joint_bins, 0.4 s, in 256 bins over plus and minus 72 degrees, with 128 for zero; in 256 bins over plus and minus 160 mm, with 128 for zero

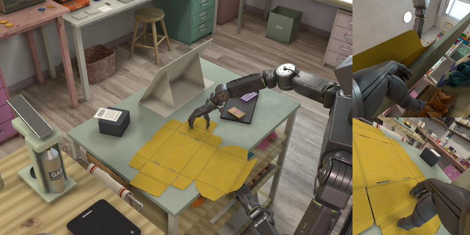R joints 82 38 -106 62 106 -31 -5, 663 -214 815, -4 13 -99, 91 41 2, 60, tips 13 2 104, 18 75 105, 4 74 105, -10 76 102, -23 78 91. L joints 10 39 -69 99 -114 -35 137, 403 23 731, 68 -50 -54, -36 41 -84, 60, tips 13 -3 105, 18 -76 105, 3 -76 105, -10 -76 102, -23 -76 91. Torso joints 674. Base. Camera 220 1168 2027, 30 -72 -62, -92 -39 1

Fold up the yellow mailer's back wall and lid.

128 128 128 128 128 128 128 189 128 128 128 128 128 128 128 129 128 128 128 128 128 128 128 123 131 135 141 137 136 113 190 128 128 128 128 128 128 128 128 128 128 128 128 128 128 128 128 128 128 128
